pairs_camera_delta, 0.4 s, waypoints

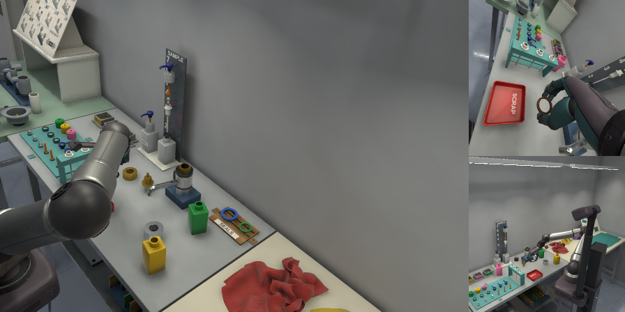R -377 56 1146, -13 82 56, -29 -57 77, 34, tips 16 22 124, 24 71 125, 6 71 125, -10 43 56, -22 41 51. Base. Camera 857, 13 -82 -55

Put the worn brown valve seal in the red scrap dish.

position x=-69 y=+58 z=+14 rotation rx=+1.3 ry=-11.1 rz=-7.5 grip=-14 thumb thumb_x=+1 thumb_y=+19 thumb_z=-5 index index_x=-1 index_y=-9 index_z=-2 middle middle_x=+0 middle_y=-9 middle_z=-3 ring ring_x=+0 ring_y=+0 ring_z=+0 little little_x=+0 little_y=+0 little_z=+0
